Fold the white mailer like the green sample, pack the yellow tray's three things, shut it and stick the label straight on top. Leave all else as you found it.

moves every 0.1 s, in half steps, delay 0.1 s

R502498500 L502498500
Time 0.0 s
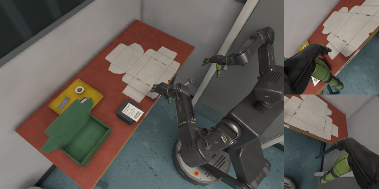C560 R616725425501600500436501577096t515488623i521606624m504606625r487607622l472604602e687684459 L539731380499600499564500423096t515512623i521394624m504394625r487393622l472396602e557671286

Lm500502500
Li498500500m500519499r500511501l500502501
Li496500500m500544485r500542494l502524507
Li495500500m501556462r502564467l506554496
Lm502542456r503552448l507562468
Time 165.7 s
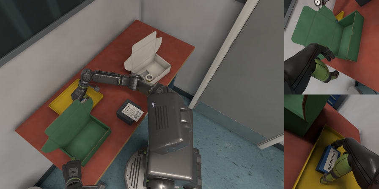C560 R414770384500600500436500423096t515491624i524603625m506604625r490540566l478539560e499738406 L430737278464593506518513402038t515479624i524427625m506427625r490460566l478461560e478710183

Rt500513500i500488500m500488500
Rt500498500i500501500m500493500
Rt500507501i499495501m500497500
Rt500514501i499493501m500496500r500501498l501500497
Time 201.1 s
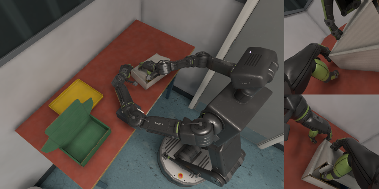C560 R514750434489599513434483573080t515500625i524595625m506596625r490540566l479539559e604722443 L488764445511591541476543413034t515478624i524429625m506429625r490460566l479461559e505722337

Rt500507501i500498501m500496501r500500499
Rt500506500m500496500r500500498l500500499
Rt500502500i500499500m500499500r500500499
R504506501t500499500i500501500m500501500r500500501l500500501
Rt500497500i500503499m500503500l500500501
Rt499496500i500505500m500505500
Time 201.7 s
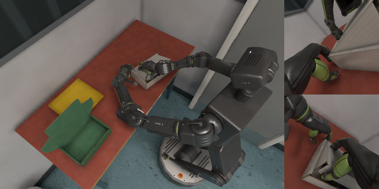C560 R515751434489599512434483573086t516496624i524597625m506597625r490540566l479539559e604722443 L488764445511591541476543413034t515478624i524429625m506429625r490460566l479461559e504722337

Rt499495500i500506500m500507500
Rt499497500i500505500
Rm500504501
R504498497i500499500m500501500
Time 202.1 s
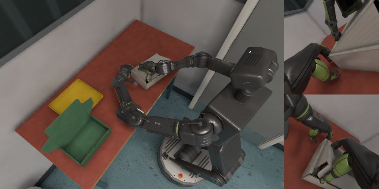C560 R515751434490599512434484573096t515487623i524604625m507604625r490540566l478539559e604722443 L488764445511591541476543413034t515478624i524429625m506429625r490460566l479461559e504722337

R509500493495500497500m500497501
R514502486489500492500t500508502i500496501m500494500r500500498l500500499 Li501501501
R517504481486500488500l500500498
R517510479488500490500i499493502m499491501r500500497 Li500501500
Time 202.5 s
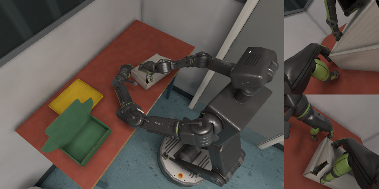C560 R516751432493600507434490574096t515489623i524605624m507607624r490540565l478539559e604722442 L488764445512591541476542413034t515478624i524429626m506429625r490460566l479461559e504722337

R514516484493502493500t500509502i499492502m499490501r500501498l501500498 Li499500500
R513520490495502495500r500501498 Li499499499
R511520492495500495500m500489501r500501498l501501498
R509516495491500493500t500507502r500500497l500501498
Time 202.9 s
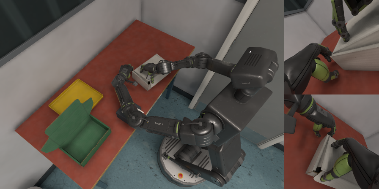C560 R518753429497600504434495575095t515493624i524601625m507605624r490541563l479540557e604723442 L488764445511591541476542413034t515478624i524429626m506429625r490460566l479461559e504722337

R506510497484500486500t500505501l500500498
R504506499479500481500t500502501r500501498l500500498e485484494
R504508497484500484500t500499500i500498500m499492502l500500499
Rt500494499i500503500m499497502r500499506l500499505
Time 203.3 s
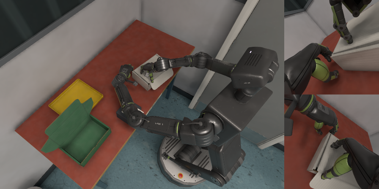C560 R519753430504600495434506575090t515497626i524599626m507604624r490541560l479540554e603721441 L488763445511590541475543413034t515478624i524429625m506429625r490460566l479461559e505722337

Ri500504499
hold
R506510497495498497500i500502500m500495503
R506488499498496500500m500494503
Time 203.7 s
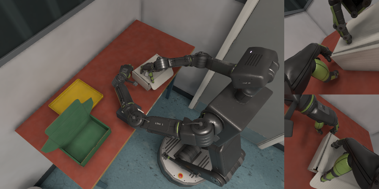C560 R519753429505600495434507575096t515492624i523603625m506606624r490540566l478539559e602721441 L488764445511590541475543413034t515478624i524429625m506429625r490460566l479461559e505722337

R506464499503494504500i500500501m500493503
R509442495510494511500m500495501
R518436487516494516500i500499500
R530448482521496521500m500502499 L507496493
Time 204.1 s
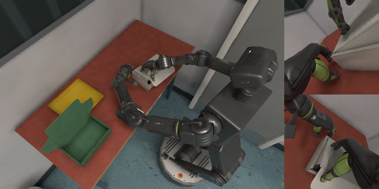C560 R520743428498600503431497572094t515492624i523601626m506599627r490540566l478539559e603718443 L488764445511590541475543413034t515478624i524429625m506429625r490460566l479461559e504722337

R537462476524498523500 L507496491500498500500
R539472474526500525500m500503499 L507498491500496500500
R536476472524500523500e514502510 L507498491500496500500
R526486482514500514500e507498507 L509498491500496500500
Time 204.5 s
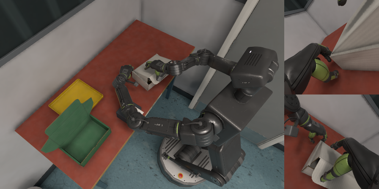C560 R526737424482597519432474569093t515492624i523598627m506602626r490540566l478539559e606719446 L489764444511591541477542412034t515478624i524429625m506429625r490460566l479461559e504722335

L507496491
L505496495500498500500
hold
hold
